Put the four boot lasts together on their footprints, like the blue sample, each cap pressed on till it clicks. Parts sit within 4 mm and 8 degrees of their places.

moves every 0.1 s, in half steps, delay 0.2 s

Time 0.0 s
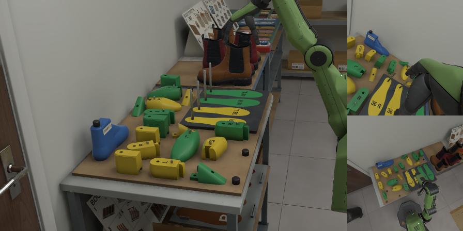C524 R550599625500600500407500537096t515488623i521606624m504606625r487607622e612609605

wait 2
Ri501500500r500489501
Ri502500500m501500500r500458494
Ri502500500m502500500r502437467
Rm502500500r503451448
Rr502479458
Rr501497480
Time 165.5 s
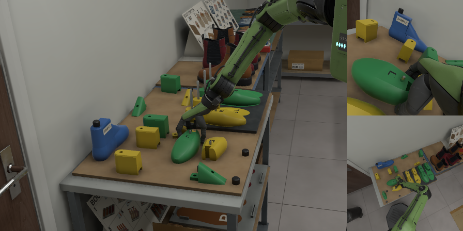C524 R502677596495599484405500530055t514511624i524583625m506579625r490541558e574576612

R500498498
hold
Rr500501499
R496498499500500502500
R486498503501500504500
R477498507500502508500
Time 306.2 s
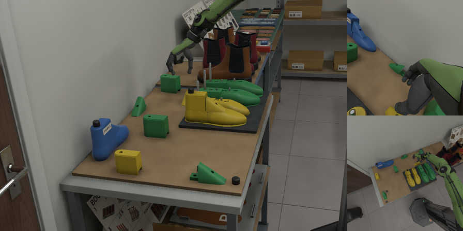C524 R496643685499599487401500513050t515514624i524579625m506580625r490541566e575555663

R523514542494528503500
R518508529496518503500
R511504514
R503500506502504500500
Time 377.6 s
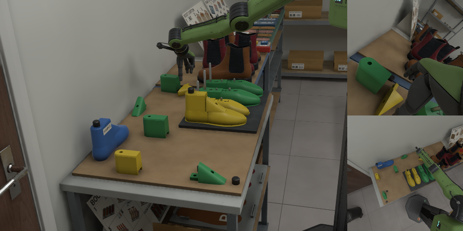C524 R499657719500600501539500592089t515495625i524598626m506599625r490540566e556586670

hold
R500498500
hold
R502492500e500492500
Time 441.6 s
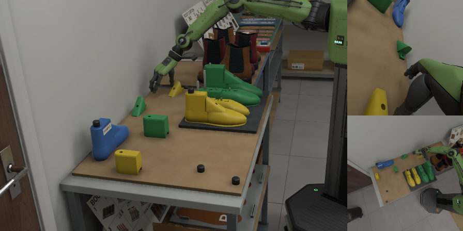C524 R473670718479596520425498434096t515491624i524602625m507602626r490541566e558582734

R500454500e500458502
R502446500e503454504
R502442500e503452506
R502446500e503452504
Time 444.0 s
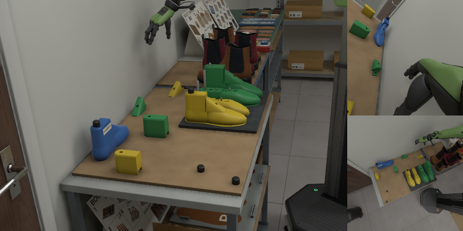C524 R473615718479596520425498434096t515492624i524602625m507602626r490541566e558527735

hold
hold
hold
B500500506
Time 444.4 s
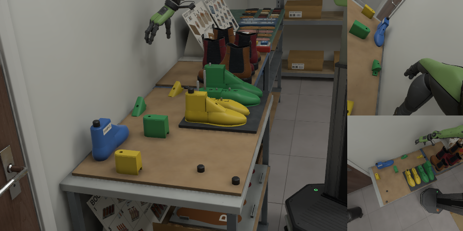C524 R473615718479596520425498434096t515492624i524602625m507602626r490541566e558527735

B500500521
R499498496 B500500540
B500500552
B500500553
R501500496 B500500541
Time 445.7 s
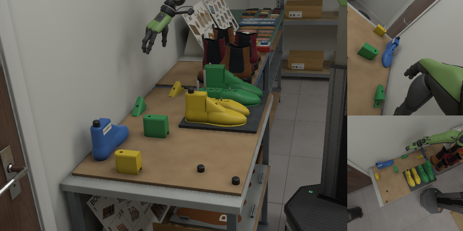C524 R471615681476596516438498422096t515492624i524602625m507602626r490541566e552527713

R502508530497504505500t500501500i500499500
R504518560494510509500t500510500i500490500m500491499
R508528584490514512500t500512500i500488500m500489500
R516538591489518514500t500511500i500490500m500489500
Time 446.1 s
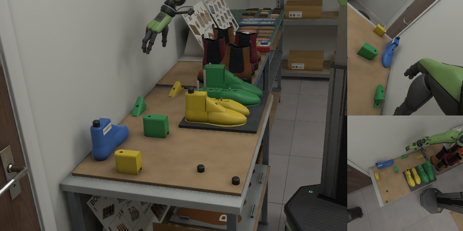C524 R471616685474595516436496423093t515493624i524601626m507602626r490541566e553528719

R525548587487522517500t500511500i500490500m500488500
R531554575489524516500t500510500i500490500m500488500
R534558559491526516500t500506500i500499500m500498500
R532558547493530516500t501521497i499492499m500492498r500500498
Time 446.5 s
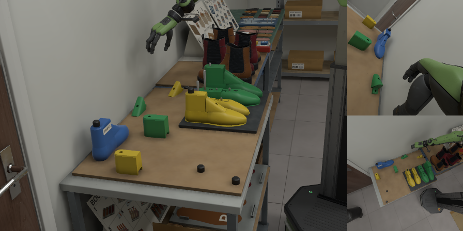C524 R474624703466593511428482434062t515508625i524585626m507586625r490541566e560540741

R529556535494532513500t500499500i500500499m500499500r500499500
R525552524496534511500t501515498i500489499m499488498r500500499
R519548515498534509500t499492501i501501501m500500501r500500501
R512544510499534506500i500501500r500500501
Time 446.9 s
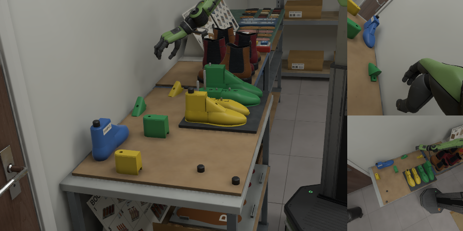C524 R480636713459590515417471452045t515519624i523580625m507580625r490540565e570560753

R505538507500536502500i500504500
R503536506502536498500m500502500
R499532504501534496500
R497530505501534494500
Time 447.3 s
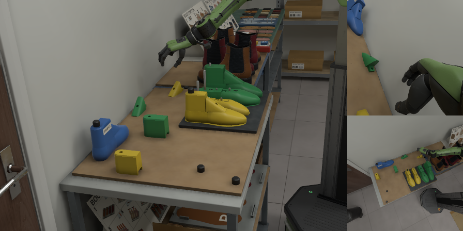C524 R483645715462589525409468475050t514514625i524579625m506579625r490540566e577580750

R497526507502534489500
R497524507502534487500
R497522507500534488500
R498522509499532486500
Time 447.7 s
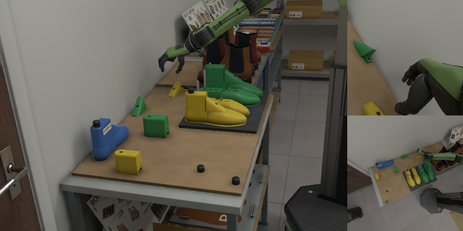C524 R483652717475591534404474498051t514514625i524580625m506580625r490540566e577592739

R498520513499532486500
R500518512497532486500
R501516514495532487500
R503514516495532487500
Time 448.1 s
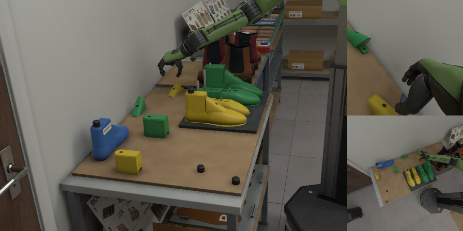C524 R483657719493593537404484521051t514514625i524580625m506580625r490540566e574596727

R507514515495532487500
R511514514493532487500
R510512510494524489500
R509508504497516493500
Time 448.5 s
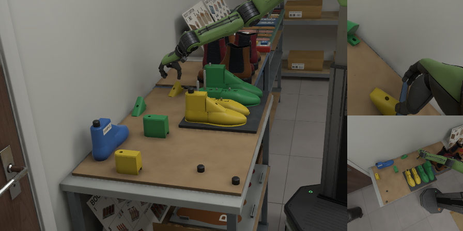C524 R484660721510594533410495544051t514514625i524580625m506580625r490540566e569595716

R505502503
hold
R500498502500500500500
hold
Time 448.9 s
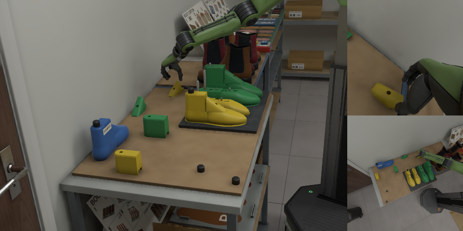C524 R486662722518594529415500553051t514514625i524580625m506580625r490540566e568593713

hold
hold
R502510500e500510500
R502526500e500526500
R500542500e500538498
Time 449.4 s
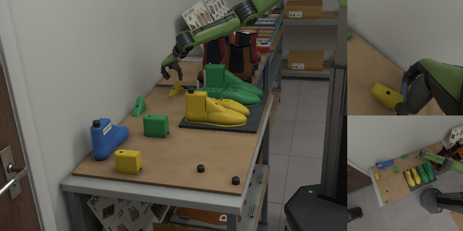C524 R486663722518594529415500553051t514514625i524580625m506580625r490540566e568594713

R498550500e499544496
R498554498e499546496
R500548498e500546498
R500534498e501544504
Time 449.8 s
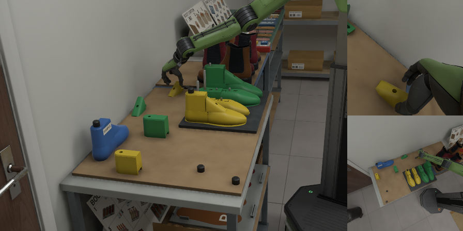C524 R486673723518594528415500553051t514514625i524580625m506580625r490540566e568603712

R500516500e501526504
Re500508502
hold
hold
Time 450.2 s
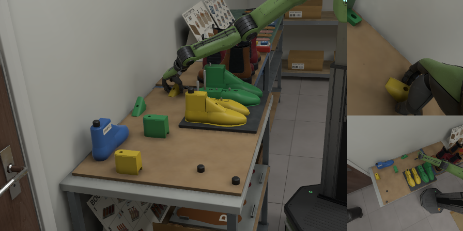C524 R486677722518594529415500553051t514514625i524580625m506580625r490540566e568609713

hold
Rt501503500i500498500m500497500
Rt501506500i500495500m500495500
Rm500495500
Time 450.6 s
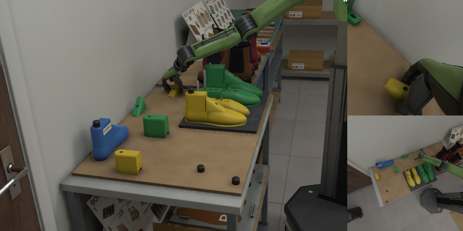C524 R486677722518594529415500553048t515515625i524579625m506578625r490540566e568609713

Rt500505500i500495500m500495500
Rt500505500i500495500m500495500
Ri500495500m500495500
Rt500505500i500495500m500495500
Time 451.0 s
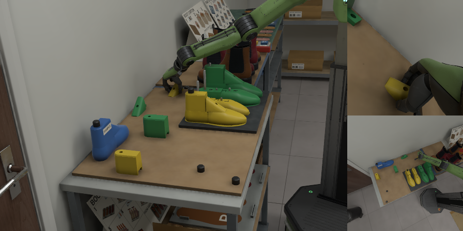C524 R486677722518594529415500553036t515521625i524573625m506572625r490540566e568609713

Rt500500499i500495500m500499500
Rt501514497i499494499m500494498r500500499
Rt503532489i498487496m499486494r500500497
Rt505546479i498479492m499479490
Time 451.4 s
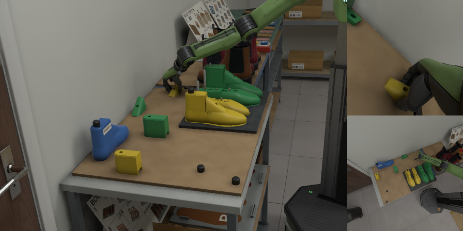C524 R486677722518594529415500553032t515522624i524569626m506570625r490540566e568609713

Rt505545479i498478492r500500497
Rt505545479i497477492m499478491r500500497
Ri497477492
Rr500500497
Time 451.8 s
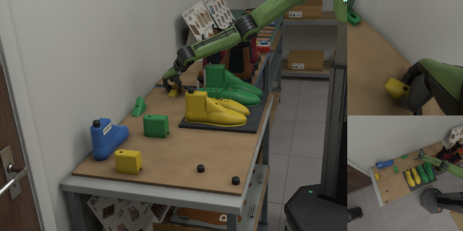C524 R486677722518594529415500553029t515525624i524569625m506569625r490540562e568609713

Rm500478490
R500494500r500501497
R500482500e500484500
R500466500e500466500
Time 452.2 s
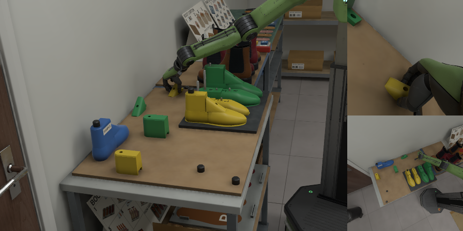C524 R486677722518594529415500553029t515525624i524569625m507569625r490540559e568609713

R502452500r500501499e500454500
R504444499e500454502
R502442500e501452504
R500446500t506545478r500501499e500454502
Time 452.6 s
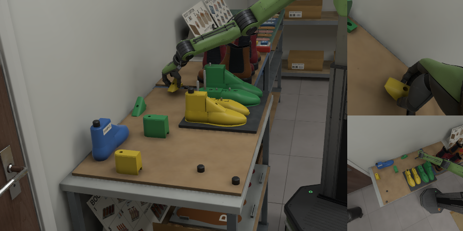C524 R486668722518594529415500553029t515525624i524569625m507569625r490542557e568600713

R502450502e500454500
R502452502e500454500
R502454502e500454500
R502454500e500454498
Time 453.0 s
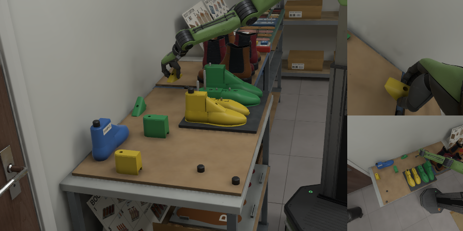C524 R486656723518594530415499553029t515525624i524569625m507569625r490543556e568590714

R502452500e500454500
R502456500e500454498
R502468500e499458496
R502484500
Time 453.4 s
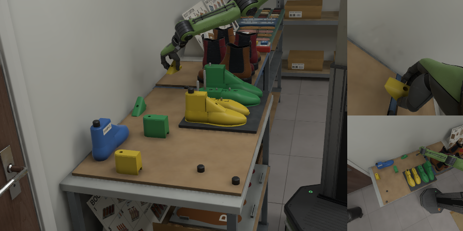C524 R486648723518594529415499553029t515525624i524569625m507569625r490543556e567580713

hold
hold
hold
hold
